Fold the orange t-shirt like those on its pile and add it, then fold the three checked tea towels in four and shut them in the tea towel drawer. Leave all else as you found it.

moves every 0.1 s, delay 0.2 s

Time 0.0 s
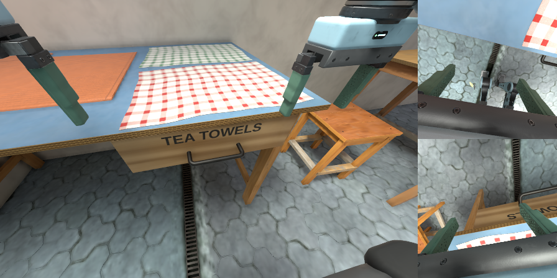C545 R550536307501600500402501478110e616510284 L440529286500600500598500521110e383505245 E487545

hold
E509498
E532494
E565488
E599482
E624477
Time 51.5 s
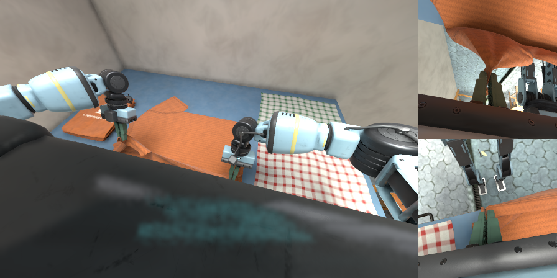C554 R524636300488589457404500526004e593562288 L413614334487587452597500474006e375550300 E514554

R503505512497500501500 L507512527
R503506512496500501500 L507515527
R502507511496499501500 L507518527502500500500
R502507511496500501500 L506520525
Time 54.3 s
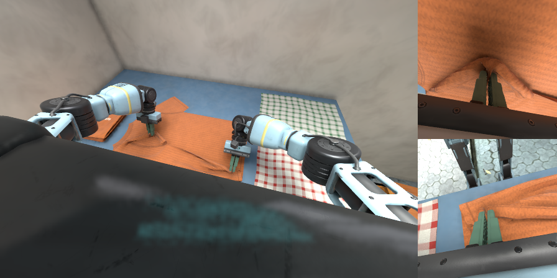C554 R528650313483575436403500526004e573576289 L421650366490593464597500474006e406568318 E514554

R497500489 L497500489 B512500500
R497500487 L497500488 B513500500
R497500487 L497500487 B514500500
R497500486 L496501485 B515500500
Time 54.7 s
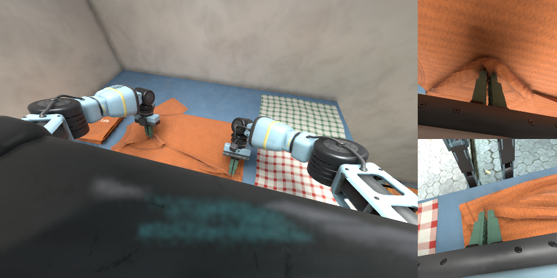C554 R527650309483575436403500526004e576576288 L420650361490593464597500474006e401567316 E514554

R497500485 L496501484 B516500500
R496500484 L496500485 B516500500
R496500484 L496500485 B516500500
R496500484 L496500484e487494493 B516500500
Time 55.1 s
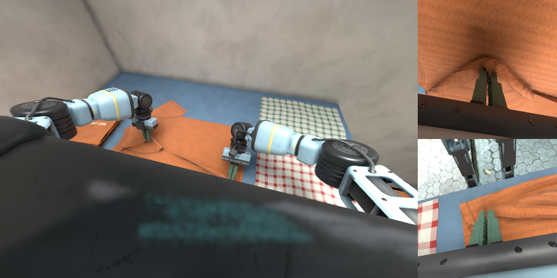C554 R525650303483575436403500526004e581576287 L419650355490593464597500474006e394566312 E514554

R496500485e507498498 L496500484 B516500500
R496500485e506498498 L496500485 B516500500
R496500486e506500498 L496501486 B515500500
R497500486e506501497 L496501487 B514500500
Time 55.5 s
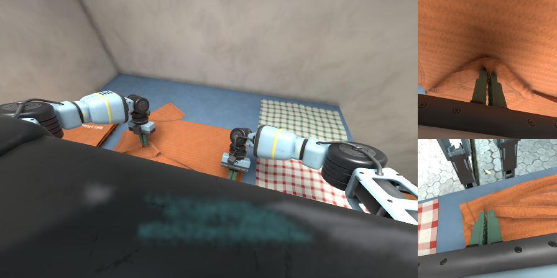C554 R523650296483575436403500526004e585576286 L417650348490593464597500474006e388564309 E514554

R497500487e505501498 L496500487 B513500500
R497499489 L497499489 B512500500
R497501490499500500500 L497501490 B510500500
R498500492 L498500492 B508500500
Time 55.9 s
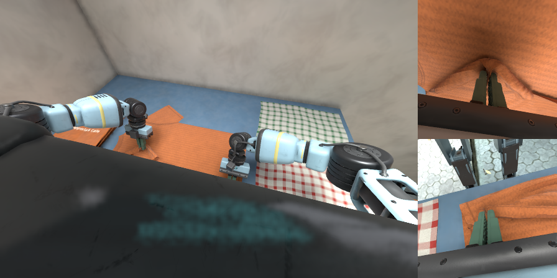C554 R522650290483575436403500526004e587576285 L416650343490593464597500474006e384563306 E514554

R499500493 L499500493 B507500500
R499500495 L499500494 B505500500
R499500497 B503500500
hold
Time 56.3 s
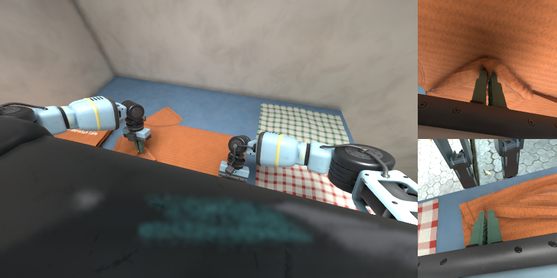C554 R521650287483574435403500526004e588577284 L415650339490593464597500474006e381563303 E514554

R500500499 L500500499
hold
L500500500
hold
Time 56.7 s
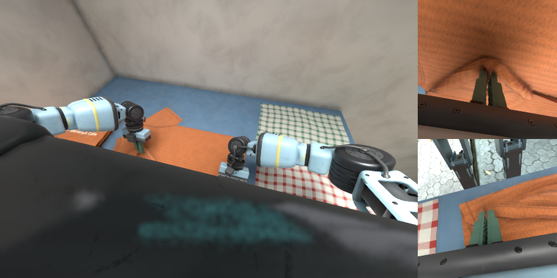C554 R521650286483574435403500526004e588577284 L414650338490593464597500474006e381563303 E514554

hold
hold
R499497497 L499493496498500500500
R498494494499500500500 L498485493497500501500
R498491491 L497478489495500502500
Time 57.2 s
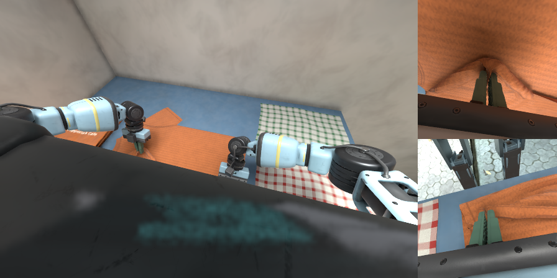C554 R521650286483574435403500526004e588577284 L414650338490593463597500474006e381563303 E514554

R497490489498500501500 L496474485494500502500
R497489489 L495473482493500501500
R497489488498500501500 L494474481493500501500
R497490488 L494476481493500502500
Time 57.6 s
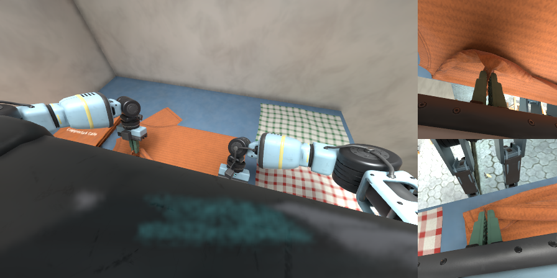C554 R519646282482573434403500526004e590576284 L413640332488589457597500474006e378559301 E514554

R496492488498500500500 L495478480493500502500
R496493489498500500500 L495482479493500502500
R497494488498500501500 L494485478493500502500
R497496487498500501500 L493486475494500501500
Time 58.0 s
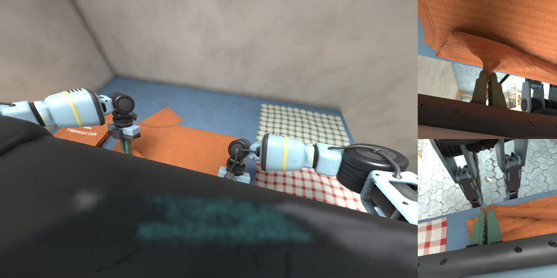C554 R518642277482571432403500526004e592575283 L411630324486584448597500474006e374556297 E514554

R497496486498500501500 L492487471495500501500
R496496486498500500500 L491489467496500501500
R496496485498500500500 L490489464495500501500
R496497485497500500500 L490490463495500501500
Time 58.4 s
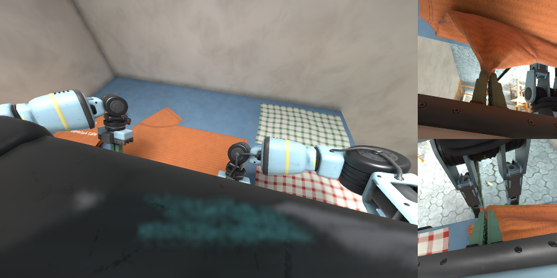C554 R516640271481569431403500526004e593576282 L407624313484580442597500474006e369553292 E514554

R497497486497500501500 L490491464496500501500
R497498487 L491492467496500501500
R497498488498500501500 L492493470495500501500
R497498491 L494494476495500501500
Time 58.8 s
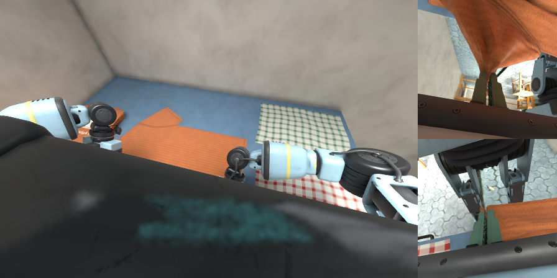C554 R515639265481567428403500526004e594577281 L403620297483576437596500474006e363550282 E514554

R498498494498500500500 L495495482496500501500
R499499497497500501500 L497497491496500501500
R500500500497500501500 L500500500495500501500
R501501503497500501500 L503503511495500502500
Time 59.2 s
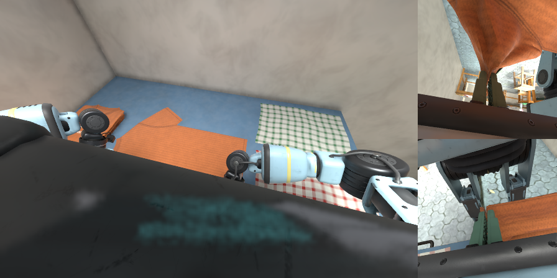C554 R514638261480565426403500526004e594578281 L401617288482572433596500474006e360547276 E514554

R501502506496500501500 L505505519495500502500
R502503509496500501500 L507507526495500501500e515510528
R503503510496500501500 L509508530495500501500
R503504511497500501500 L509510533496500502500
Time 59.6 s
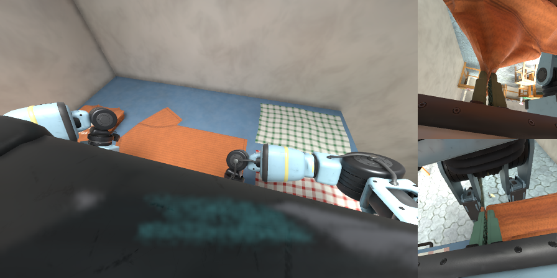C554 R514638263479560423403500526004e593580280 L402619293480566428597500474006e363550282 E514554

R503504511497500501500e495500502 L509512533495500502500
R503504511496500501500 L509512532496500501500
R503505510496500501500 L508512529496500501500
R502506509497500501500 L507514525497500501500e524509524
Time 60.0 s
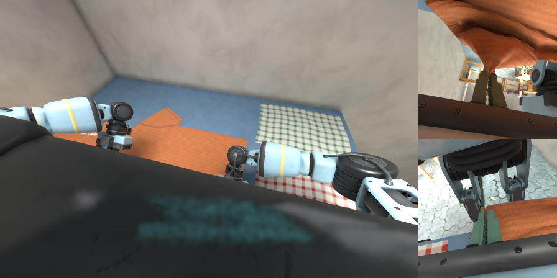C554 R515640268478556420403500526004e591581281 L406623307479560423597500474006e372556295 E514554

R502505508498500500500 L506515522497501501500e524505523
R502506508498500500500 L506516521498501501500e525504522
R502507508498500501500 L505518520498500501500e527505521
R501507508498500501500 L504520519498500501500e530506520
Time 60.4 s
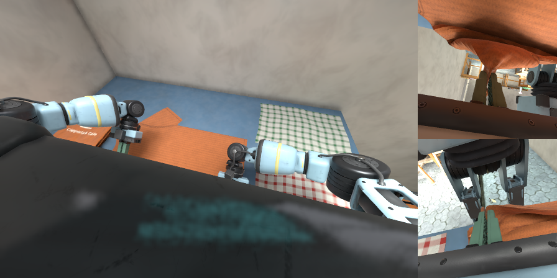C554 R516642271477552417404500526004e589582281 L409629317478555420597500474006e382560305 E514554

R501507508498500500500 L505522518498500501500e531511518
R502508508498500500500 L505524517498500501500e532517514
R501508507 L504525515498500501500
R501506506499500500500 L503519512499501500500
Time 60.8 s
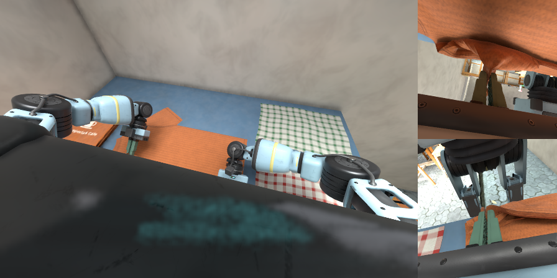C554 R517645275477549416404500526004e586584281 L411638326478552417597500474006e395563314 E514554

R501505504499500500500 L502514508499501500500
L501507504
R500501500
hold
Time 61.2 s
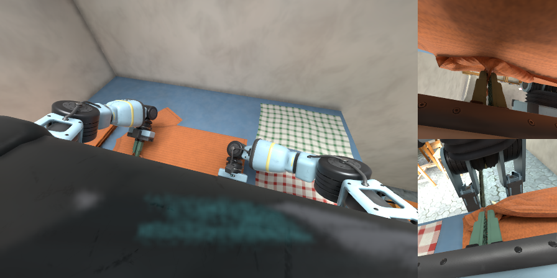C554 R518648277477547415404500526004e583586281 L412646330477550416596500474006e407571317 E514554

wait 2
R500500501
R501500502 L500501502
R502501503 L500502504
R503501505 L501503507
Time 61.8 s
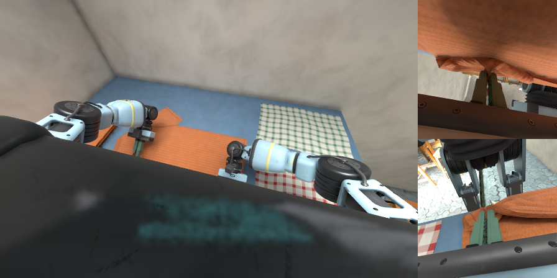C554 R518648277477547415404500526004e582586281 L412646330477550417596500474006e408572317 E514554

R503502507 L502503509
R503502508 L502503509
R504502507500499501500 L502503508
R503501505 L501503507
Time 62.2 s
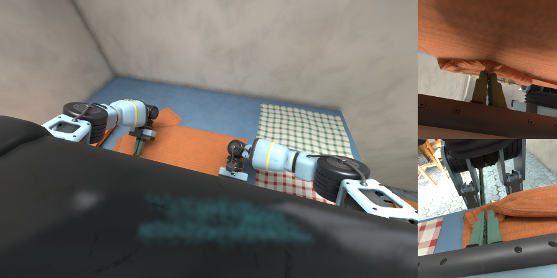C554 R519648279477547415404500526004e582586281 L413647333477550416597500474006e412574318 E514554

R502501504 L501502505
hold
hold
hold
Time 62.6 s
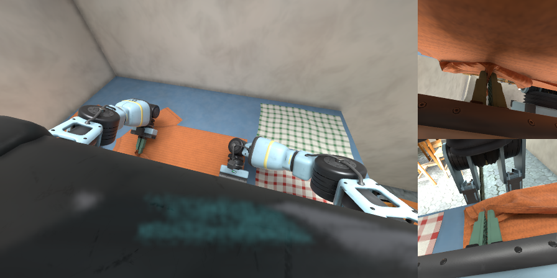C554 R520649282477547415403499526004e580586282 L413648336477550416596500474006e419577319 E514554

L500500500500499501500
hold
L500500500500500500500
R500500501 L500500501501500499500
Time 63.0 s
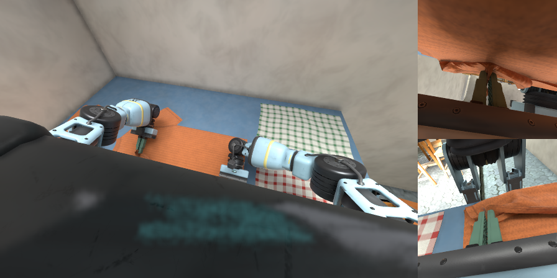C554 R520649282477547415403499526004e580586282 L413648336478550416597501474006e419577319 E514554

R501500503 L500500503502500499500
R502500505 L501501505503500499500
R503500507499500499500 L501501507505500499500
R503501508 L501501508506500499500
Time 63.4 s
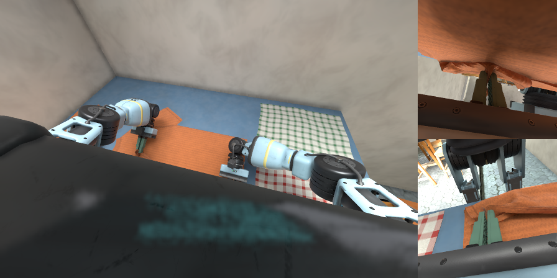C554 R520649283477547415403499526004e580586282 L413648337478552417597500474006e419577319 E514554

R503501509 L501501508506500499500
R503501507 L501501507506500498500
R502500506 L501500506505500499500
R501500504 L500500504
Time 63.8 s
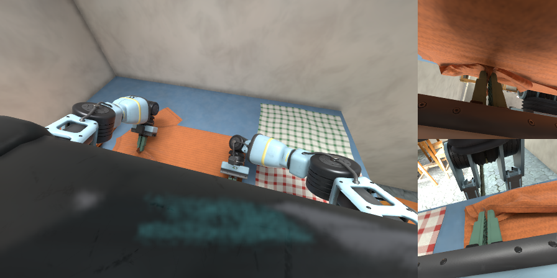C554 R522649286477546414403500526004e578586283 L414649340479559422597500474006e416575319 E514554

L500501502501500500500
hold
L500500500
hold
